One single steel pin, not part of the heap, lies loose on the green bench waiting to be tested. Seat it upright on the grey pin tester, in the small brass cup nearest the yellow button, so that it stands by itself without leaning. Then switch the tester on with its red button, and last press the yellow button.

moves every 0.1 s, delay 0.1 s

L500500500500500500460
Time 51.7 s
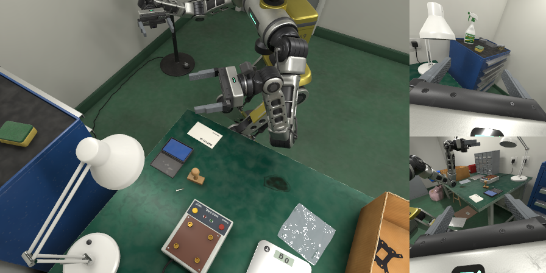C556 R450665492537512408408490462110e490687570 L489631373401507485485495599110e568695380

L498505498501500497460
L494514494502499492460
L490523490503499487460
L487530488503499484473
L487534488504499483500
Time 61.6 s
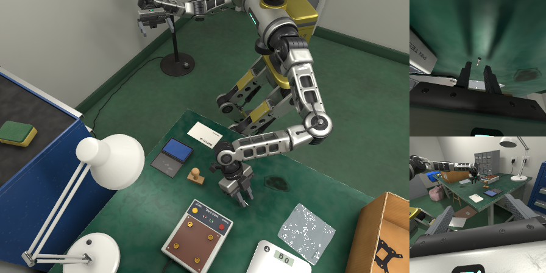C556 R450665492537512408408490462110e490687570 L533717326538584460573500569028e582663365

hold
L501505499
L502509498
L502509498500499500500
L501506499
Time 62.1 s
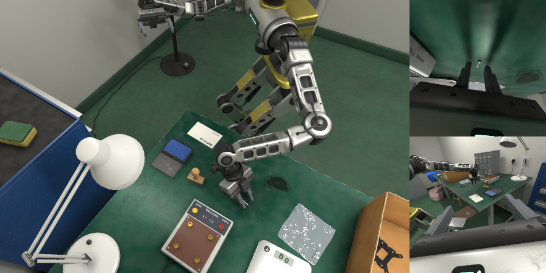C556 R450665492537512408408490462110e490687570 L534720326538584461572500569028e582664365

L500503500
hold
hold
L500502500500500500472
hold
hold
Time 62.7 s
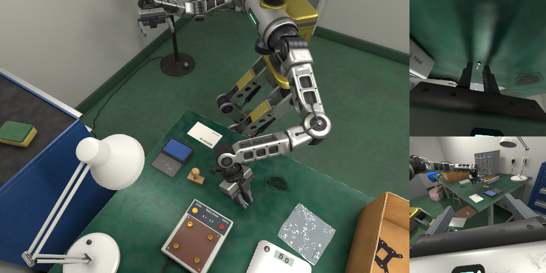C556 R450665492537512408408490462110e490687570 L534720326538584460572500570002e582664365

hold
L500500500
L500495500
L500487500
L500479500
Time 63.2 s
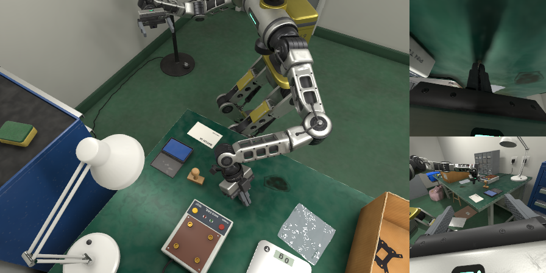C556 R450665492537512408408490462110e490687570 L534719326538584461572500569002e582664365

L500481500
L500490500
hold
hold
L500507499e500506501
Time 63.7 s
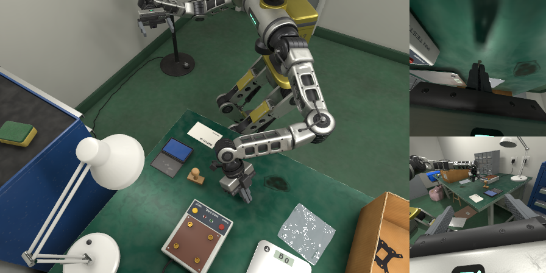C556 R450665492537512408408490462110e490687570 L534713326538584461572500569002e583660364

L500513499e500510502
L500515500
L500513500500501500500
L500510500
L500506500
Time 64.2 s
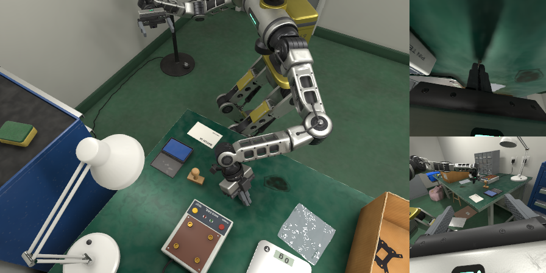C556 R450665492537512408408490462110e490687570 L534719326538584461572500569002e583664365

L500503500
hold
hold
hold
L500499500500500500518
hold
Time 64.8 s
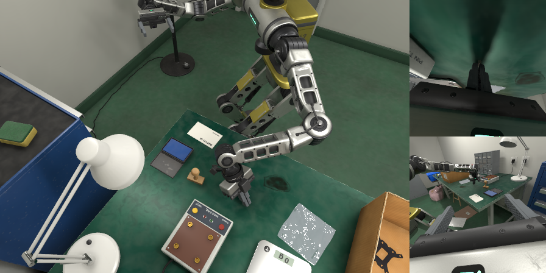C556 R450665492537512408408490462110e490687570 L534720326538584461572500569002e583664365

hold
hold
L500501500
L500503500
L500503500
hold
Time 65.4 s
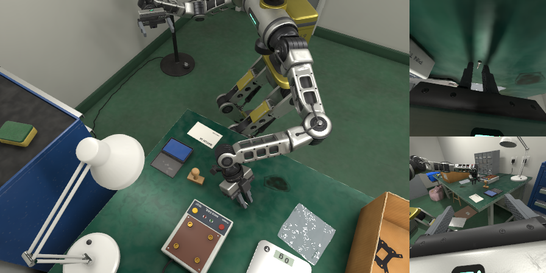C556 R450665492537512408408490462110e490687570 L534720326538584460572500569020e582665365

hold
L499501501500499500500
L498500502
hold
L500501501500499500500
hold
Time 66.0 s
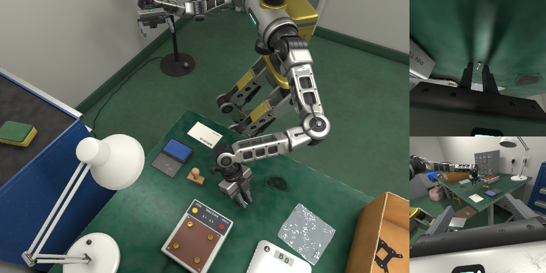C556 R450665492537512408408490462110e490687570 L533720326538584461572500570020e582665365

hold
L500501500500500500480
hold
hold
hold
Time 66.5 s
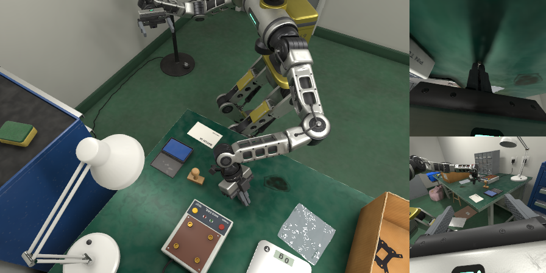C556 R450665492537512408408490462110e490687570 L533720326538584461571500570002e582666365

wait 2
L500499500
L500495500
L500487500
L500479500
L500480499
hold
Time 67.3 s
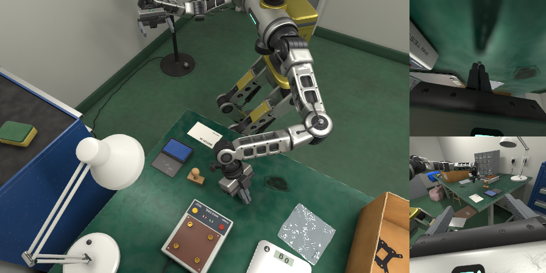C556 R450665492537512408408490462110e490687570 L533713326538584461571500570002e582662365

L500498500
hold
hold
L497495498499498505500
L494488497498497511500
L492483496498496515500
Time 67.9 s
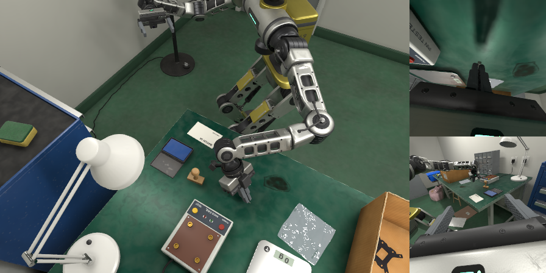C556 R450665492537512408408490462110e490687570 L533712326536584461570503571002e583661364

Re500500500 L489483496498495517500e505433500
L486483496498493518500e503444504
L486483494499493518500
L486485493499493518500
L484486492500493518500
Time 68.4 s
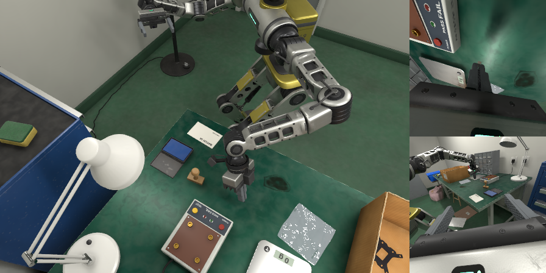C556 R450665492537512408408490462110e490687570 L526703323511591460557527578002e587633365

L483488492500494518500
L482489491501494518500
L481491490502493517500
L480493490502493517500
L479495490503494518500
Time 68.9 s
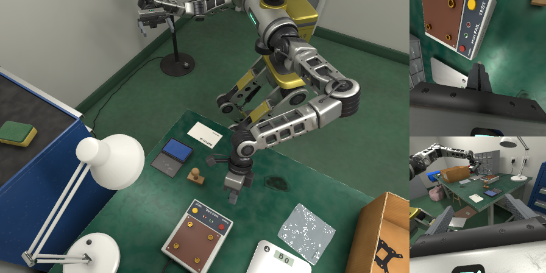C556 R450665492537512408408490462110e490687570 L517697318487591461534541584002e590632366

L479496490503494518500
L479498490504494517500
L479500490505494517500
L480501490505494517500
L480502491506494517500
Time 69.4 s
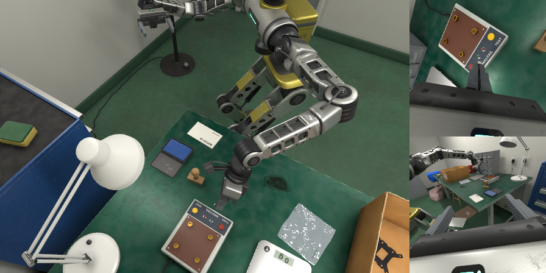C556 R450665492537512408408490462110e490687570 L506695313462585465510542590002e589637365

L480503491507495517500
L480505491507495517500
L481506491507495517500
L482507491508495516500
L483508492509496516500
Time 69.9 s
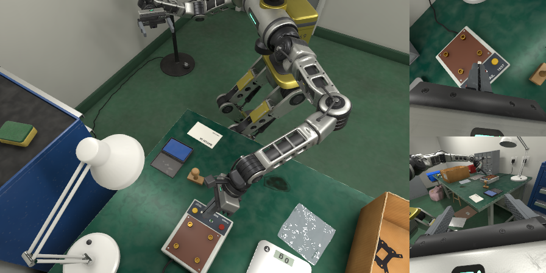C556 R450665492537512408408490462110e490687570 L495698308440574470490530595002e587646364

L484508494509496516500
L487507495510497516500
L490506496510497515500
L493505497509498513500
L495503499508498511500
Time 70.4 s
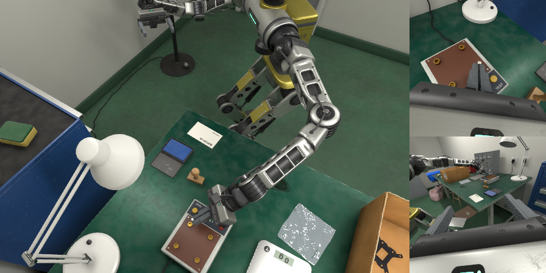C556 R450665492537512408408490462110e490687570 L488702305422559478478507597002e583654364

L497501500505499507500
hold
hold
hold
L499502501
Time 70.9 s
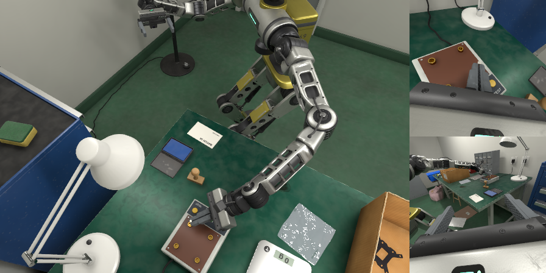C556 R450665492537512408408490462110e490687570 L487702305418554480477500597002e583655364

L498504501
L498506501
L500506501
L502505500
L503504500
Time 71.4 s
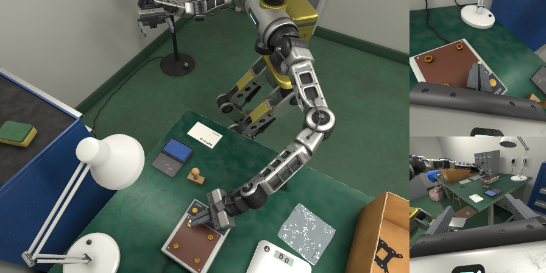C556 R450665492537512408408490462110e490687570 L487705305418554480477500597002e583657364

L502504500
L501504500
L501504500
L501503500
hold
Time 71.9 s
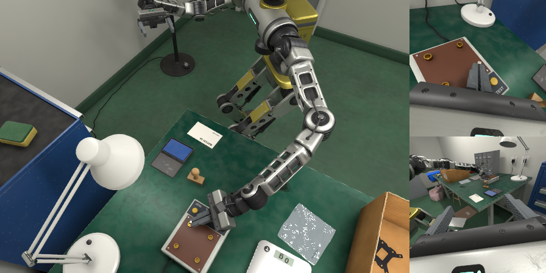C556 R450665492537512408408490462110e490687570 L487706305418553480477500597002e583657364

L501502500500500499500
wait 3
L501502500
hold
hold
L501502500500500499518
hold
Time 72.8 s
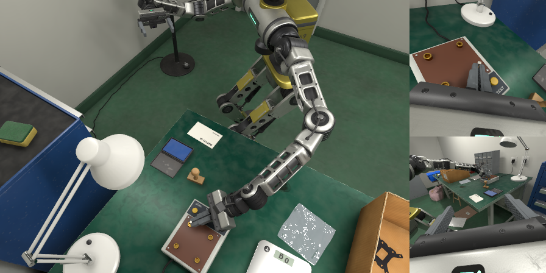C556 R450665492537512408408490462110e490687570 L487706305418553480477500597002e582658364

hold
hold
L502498501
L505497501
L508494502
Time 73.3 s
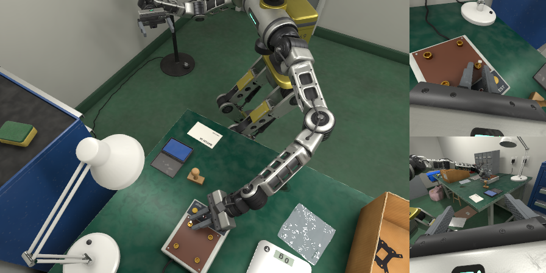C556 R450665492537512408408490462110e490687570 L487707305418554480477500597020e583657364

L512491503
L514490504
L513491503
L509494502
hold
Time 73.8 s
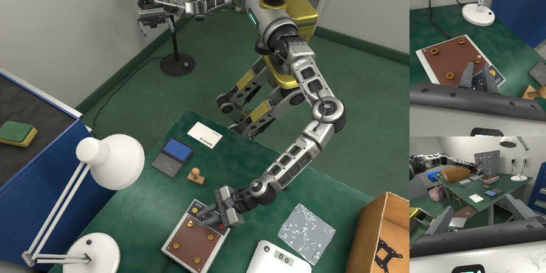C556 R450665492537512408408490462110e490687570 L494702307418554480477500597020e587644364

hold
hold
L507500498501500496480
L514499496502500492500
L518499494503500489500e494483500
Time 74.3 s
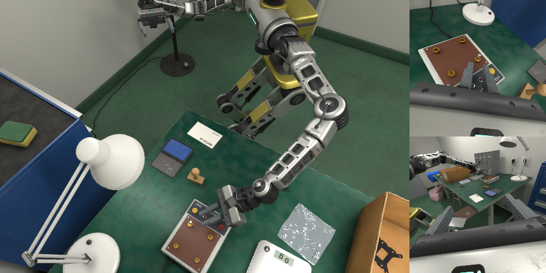C556 R450665492537512408408490462110e490687570 L496702306420557481477500597002e587641364

L520502493503500487500e493483501
L520505493503500486500
L519507494503500487500
L515510496503500488500
L510510497503500490500
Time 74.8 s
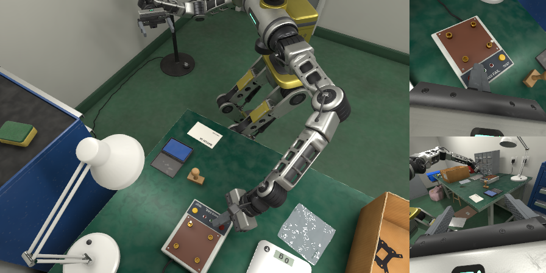C556 R450665492537512408408490462110e490687570 L506704303436575485477500597000e582635364

L505509499501500494500
L501508500
L500507500
L500505499
hold
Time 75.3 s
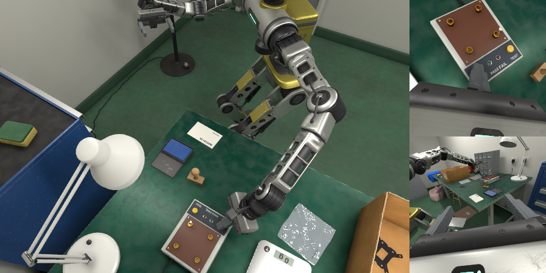C556 R450665492537512408408490462110e490687570 L508708303441580486477500597000e581637364

hold
L500497500
L500493500
L500490500
L497488502
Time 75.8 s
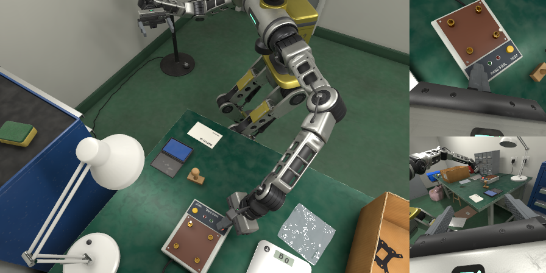C556 R450665492537512408408490462110e490687570 L508707303441580486477500597000e581636364

L486491509
L473494517
L462498523
L459500525
L466505522
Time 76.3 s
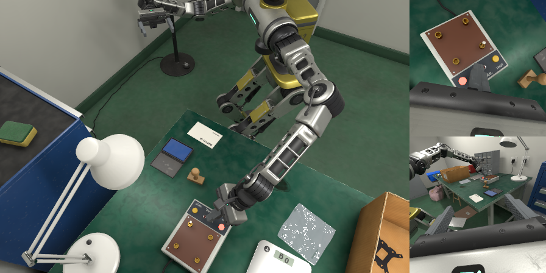C556 R450665492537512408408490462110e490687570 L496703310442580486477500597000e573629365

L476507516
L488505508
hold
hold
hold
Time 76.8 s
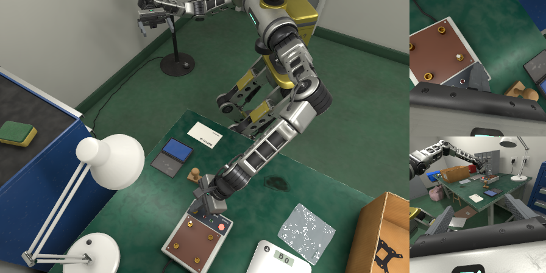C556 R450665492537512408408490462110e490687570 L487705316441580486477500597000e568628365

hold
hold
L500503500
L500505500
L500506499
L500506500
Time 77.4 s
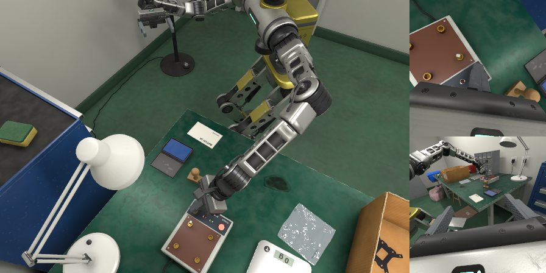C556 R450665492537512408408490462110e490687570 L487707316441580486477500597000e568629365

L500506500
L500505500
hold
hold
L501498500
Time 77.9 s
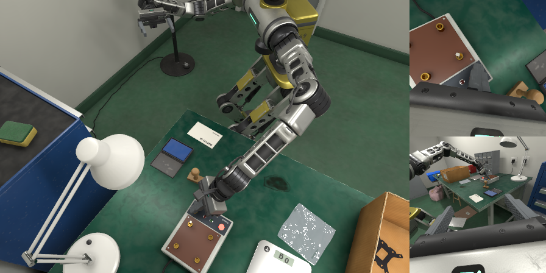C556 R450665492537512408408490462110e490687570 L487708316441580486477500597000e568630365

L501493500
L501490500
L500486500
L503481501
L506476502
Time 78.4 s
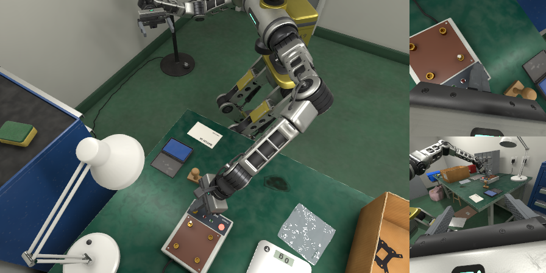C556 R450665492537512408408490462110e490687570 L488702316441580486477500597000e570626366

L505483501
L502494500
hold
hold
L511485503500500501540e510486505
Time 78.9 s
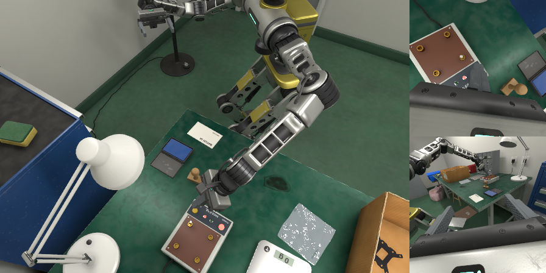C556 R450665492537512408408490462110e490687570 L489698316441580486477500597000e571624366

L522470506500500502540e524476510
L531461508500500502540e535474513
L535465508500500502540e537477515
L530471506500500502540
L520478505500500502540
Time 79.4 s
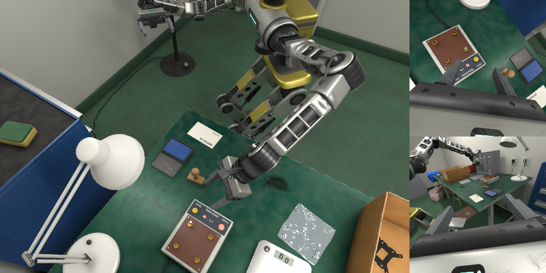C556 R450665492537512408408490462110e490687570 L504680320438577485477500597080e587612373

L509488503500500501530
L503496501
hold
hold
hold
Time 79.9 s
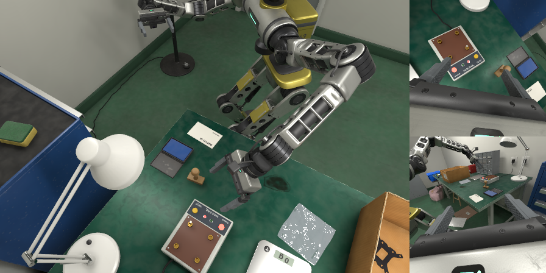C556 R450665492537512408408490462110e490687570 L506677320437577485477500597110e590610375

hold
hold
hold
hold
hold
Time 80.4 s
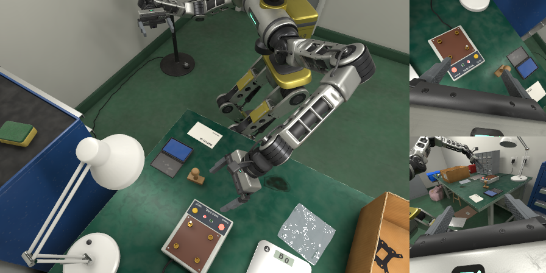C556 R450665492537512408408490462110e490687570 L506677320437577485477500597110e590610375

hold
hold
hold
hold
hold
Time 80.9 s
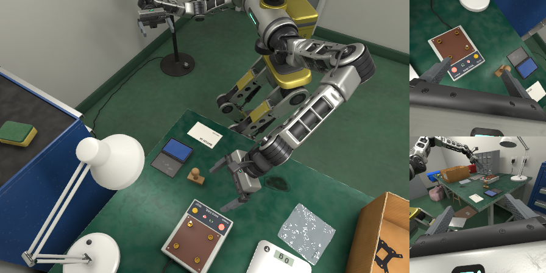C556 R450665492537512408408490462110e490687570 L506677320437577485477500597110e590610375

hold
hold
hold
hold
hold
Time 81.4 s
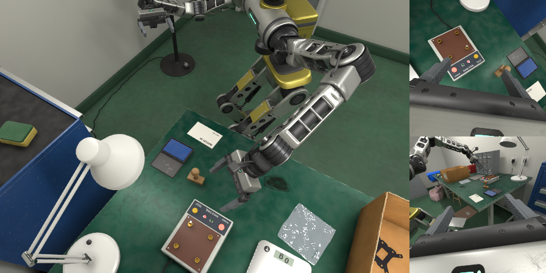C556 R450665492537512408408490462110e490687570 L506677320437577485477500597110e590610375

done
